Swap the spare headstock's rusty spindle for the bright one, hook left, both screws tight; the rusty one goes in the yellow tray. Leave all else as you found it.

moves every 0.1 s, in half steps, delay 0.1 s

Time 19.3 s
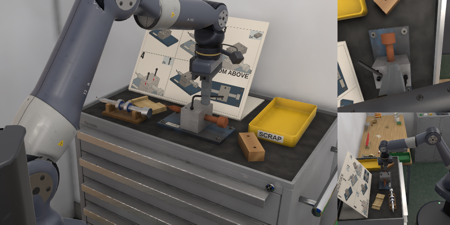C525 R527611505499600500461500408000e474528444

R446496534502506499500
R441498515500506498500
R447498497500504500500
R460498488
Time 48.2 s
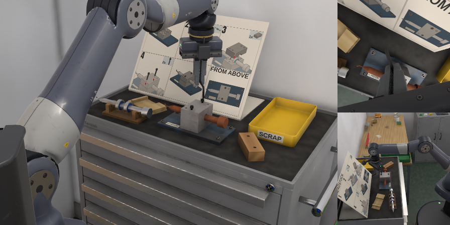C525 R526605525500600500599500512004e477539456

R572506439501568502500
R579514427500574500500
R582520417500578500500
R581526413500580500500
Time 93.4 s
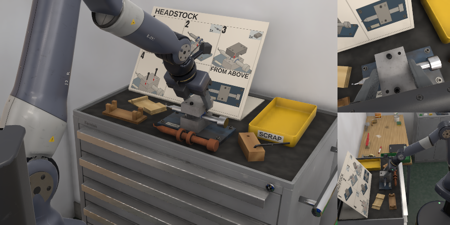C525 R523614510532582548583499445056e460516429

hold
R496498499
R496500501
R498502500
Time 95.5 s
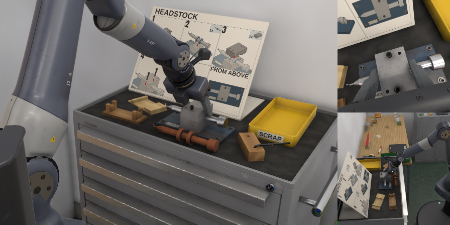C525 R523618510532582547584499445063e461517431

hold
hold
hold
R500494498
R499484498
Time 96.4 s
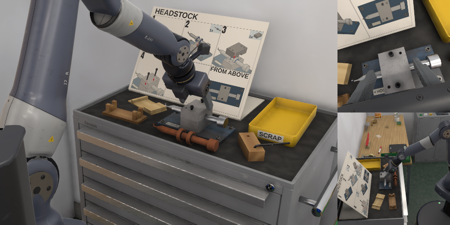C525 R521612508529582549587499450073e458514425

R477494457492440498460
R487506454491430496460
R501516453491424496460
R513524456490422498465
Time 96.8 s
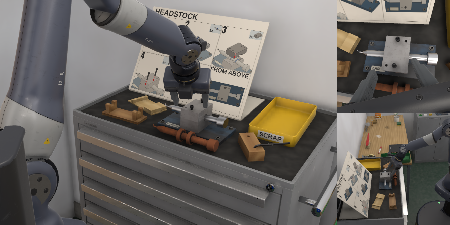C525 R517612499506585553600496495059e462514422

R521526456488422497500
R523526454488424497500
R521526456490424498500
R519526457490426498500
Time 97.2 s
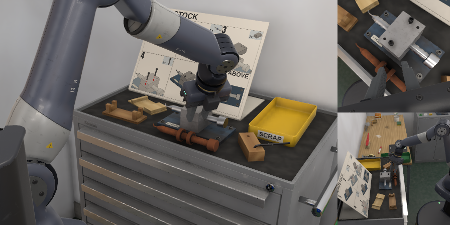C525 R520616490481588544589497545028e472519424

R518522461490436498500
R513516472494454499500
R506510483497472497500
hold
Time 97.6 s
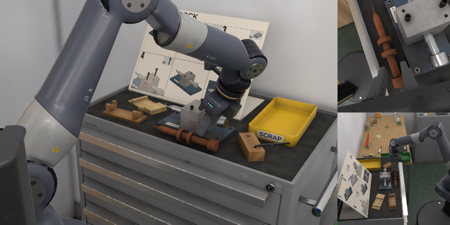C525 R525621482464590525557500582028e483526429

hold
R498498500500500500500
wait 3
R500500500
hold
R500500500
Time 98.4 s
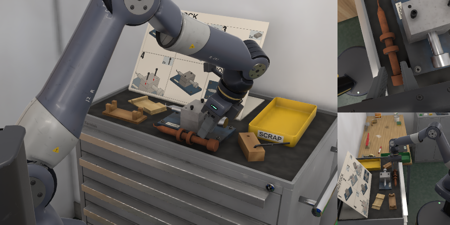C525 R525621482464590524555500584028e483526429

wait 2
R495508503
R493518504
R490524506
R490524508
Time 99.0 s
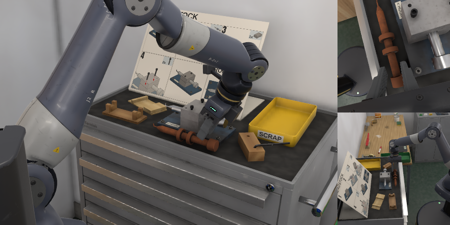C525 R524623482464590524555500584028e483527430

R488522507
R488520505
R493516504
R495510503
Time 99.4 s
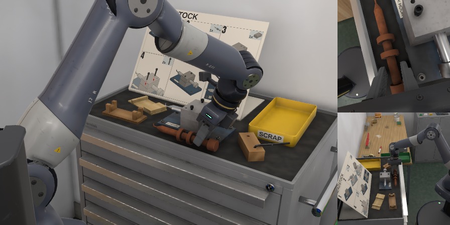C525 R522629484463590524555500584028e484528432

hold
hold
R499498498500500500472
hold
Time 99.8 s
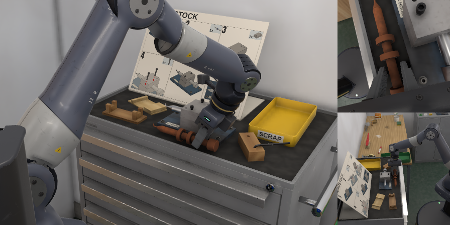C525 R521630484464590524555500584028e484528432

hold
R500500500
hold
hold
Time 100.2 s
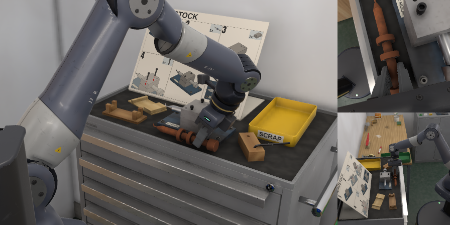C525 R521630484463590524555500584017e484528432

R500494500
R500488500
R498472500
R500458498
R510446494
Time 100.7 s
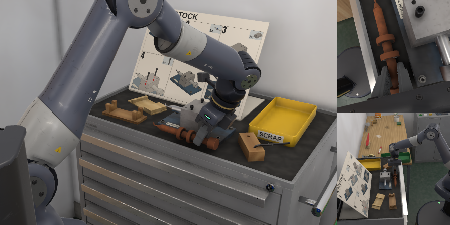C525 R521628484464590524555500584017e483527431

R524442487
R544442480
R559444475
R568448475502502500500
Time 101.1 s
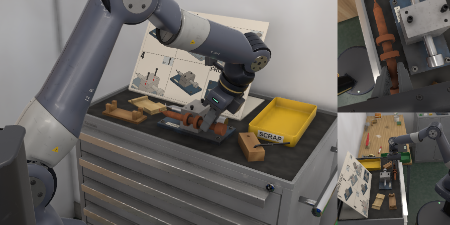C525 R529615481464590524555500584017e484527428

R567452479502506500500
R568464490500520498500
R571476505501534496500
R571486519503546497500
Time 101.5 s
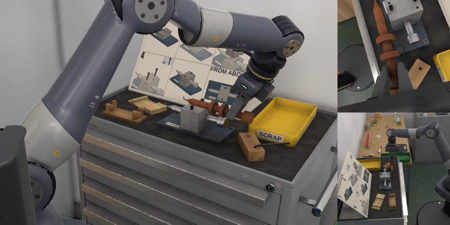C525 R543607478466590526561499580017e489529426

R572492528503554495500
R573494530503556495500
R571496530503556495500
R564500532503556495500
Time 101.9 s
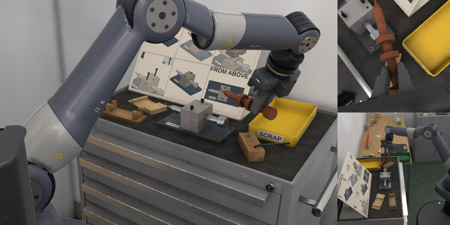C525 R559605483482591537586496551017e493533427

R553504537504556493500
R541514543504558493500
R529522548506558493500
R521524550506556493500
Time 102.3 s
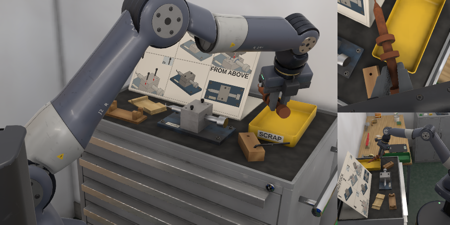C525 R573609492507591540599490504017e494536431

R518524552503556495500
R516524551503554495500
R515524547504548493500
R511516538503538495500
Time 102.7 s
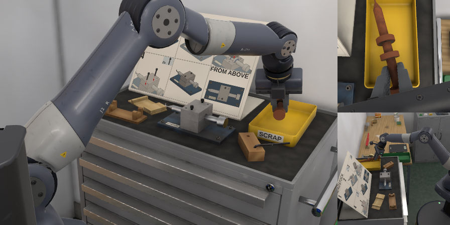C525 R578615502527590534592486464017e493539439

R505508524503524497500
R502500511503512497500
hold
hold
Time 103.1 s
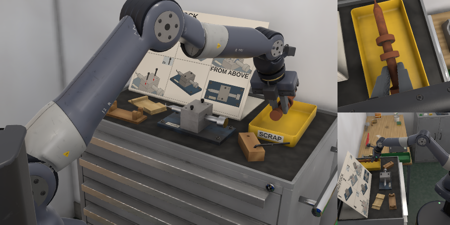C525 R579618507534589529585484449017e493541442

hold
R498496500502500499500
hold
R499502498
R499514498
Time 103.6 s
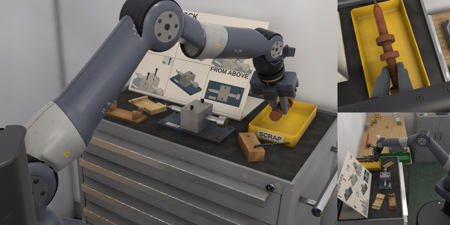C525 R579618507535589530585484449017e493541442

R496526499
R496534499
R498534500
R499526498
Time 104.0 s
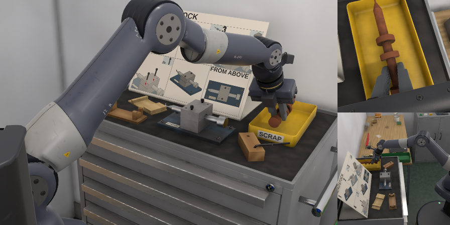C525 R579624507535589530585484449017e494542442

R499514498
R498508500
R498502500
hold
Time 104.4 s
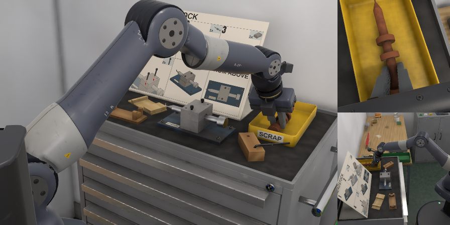C525 R579630507534589530585484449017e495544443

hold
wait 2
R497494497
hold
hold
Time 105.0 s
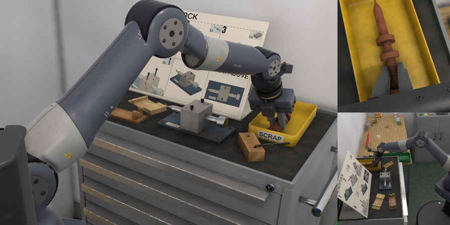C525 R579630507535589530585484449017e495544443

hold
R498496500500500500511
hold
hold
hold
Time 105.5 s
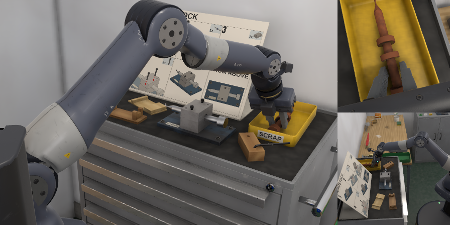C525 R579629507534589530585484449028e495544443

R497498497
R495494497
R493482494
R490470491
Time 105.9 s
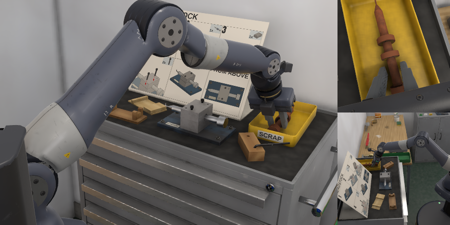C525 R579628507534589530585484449028e495544443

R488462483500504502500
R484460473499514506500
R482468456496528516500
R480482440494542525500
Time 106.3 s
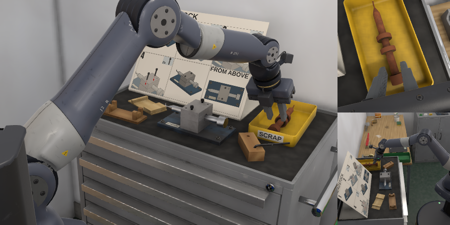C525 R575620501533591525579488440028e491538440

R479492425490554533495
R477498418489562536500
R477504418489564536500
R476508420489560536500
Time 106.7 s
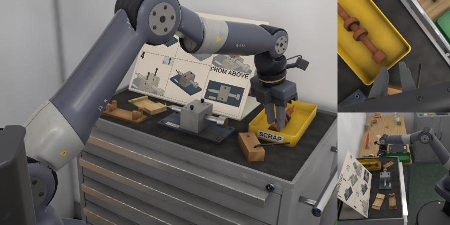C525 R571619486518598509552498415023e491537437

R481512434492548531500
R487510454495534521500
R490506473497520512500
R495502488497508503500
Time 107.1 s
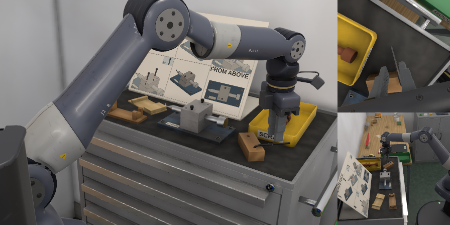C525 R567621474500600501522501402023e495538434

hold
R498500501500500500500
hold
R498502500
R498508500
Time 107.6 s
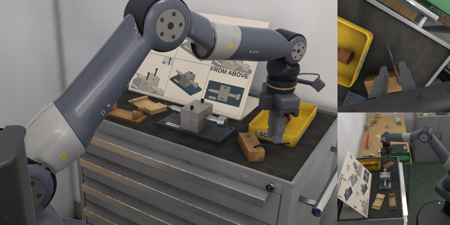C525 R567621473500600500521500402023e495538434

R498516500
R498524500
R498522500
R500516500
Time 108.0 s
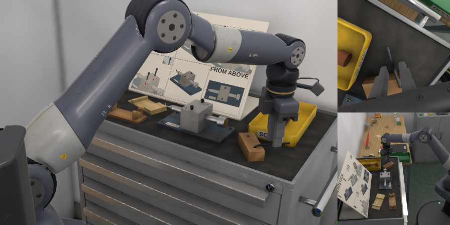C525 R567625473500600500521500402023e496540434

R500508500
hold
hold
R496500499500500500478
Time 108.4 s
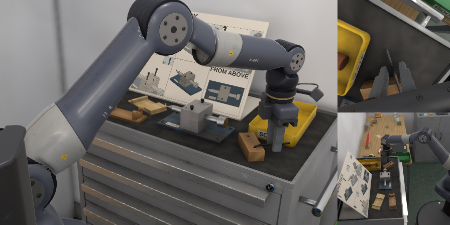C525 R567627474500600500521500402023e497540434

hold
R498498500
hold
hold
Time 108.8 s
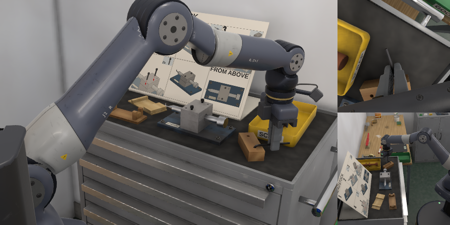C525 R567627474500600500521500402005e497540434

hold
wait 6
R498494500
R498486500
R499476498
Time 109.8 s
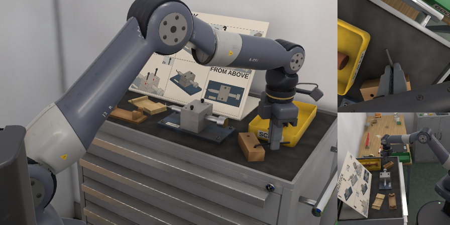C525 R567626474500600500521500402004e496540434

R499468498
R498460501500498500500
R494456507500494500500
R481460526500478500500
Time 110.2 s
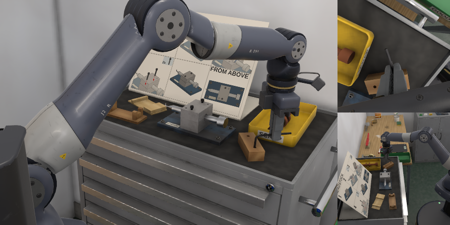C525 R567618474500600500523500403004e495538434

R465466549500460500500
R447472574498440500500
R433480589498424500500
R425482591500420498500
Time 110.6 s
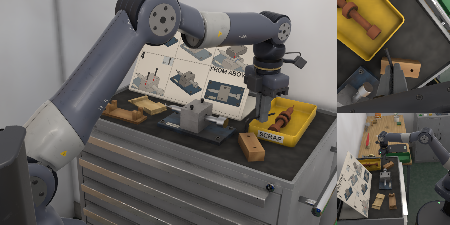C525 R557612489500600500561500421004e490537440

R419484589500418498500
R415482586500416500500
R415482580500416500500
R414484574500418500500
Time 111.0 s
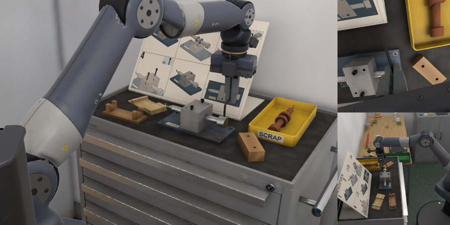C525 R539609508500600500596500473004e481536448

R414482568500420498500
R416482560500422498500
R422484551500428500500
R442488535500446500500
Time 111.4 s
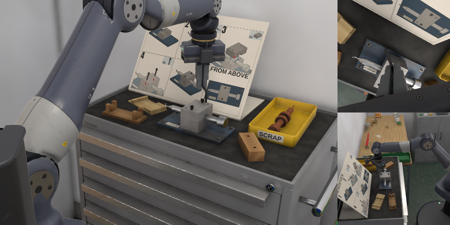C525 R522605522500600500595500531004e473535453

R462492520500464500500
R484496508500482500500
hold
R499500498
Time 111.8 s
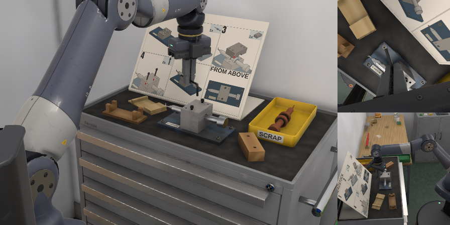C525 R517605526500600500588500547004e471535455

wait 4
R500498498
hold
hold
hold
R511500498504512501500
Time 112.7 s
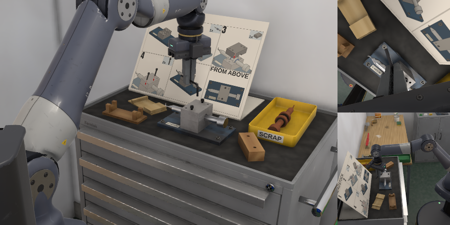C525 R517605526500600500588500547004e471535455

R522500501505522503500
R528500503505526503500
R526498504503524503500
R516502502504514501500
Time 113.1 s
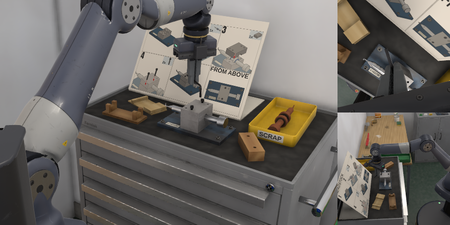C525 R521605526498600503594501533004e474537455

R506506499502504500500
R500504498
R498504500
R498502500
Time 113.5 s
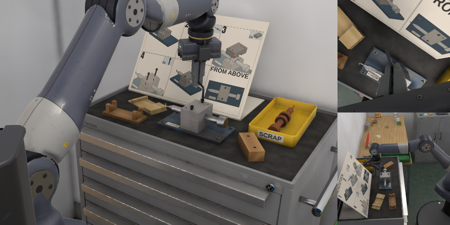C525 R523606527498600504596501529004e475538455

R500502500
R500502498
R499504498500498500500
R493504496500484500500
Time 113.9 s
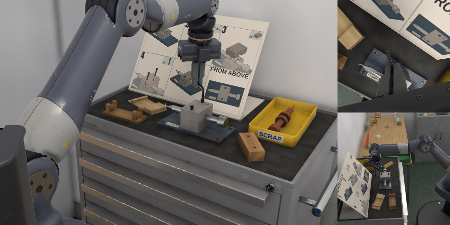C525 R523607527498600504596501529004e475538456

R489502493500474498500
R497500497500494498500
R508502500500522500500
R516502502500538502500
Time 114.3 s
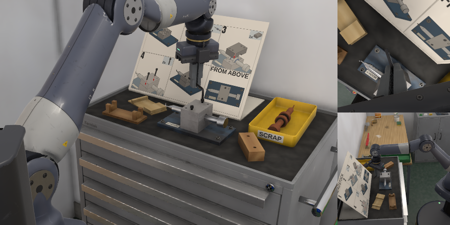C525 R522608527498600504594500535004e475538455

R516502502501538502500
R510502500502524500500
hold
R500502498500502500500
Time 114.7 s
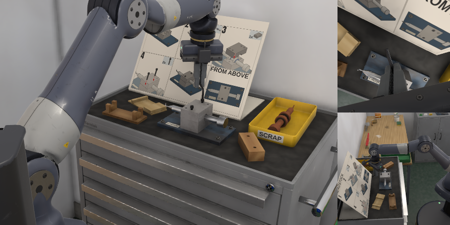C525 R525608527499600504599501514004e476539456

hold
hold
R499502498502500500510
hold
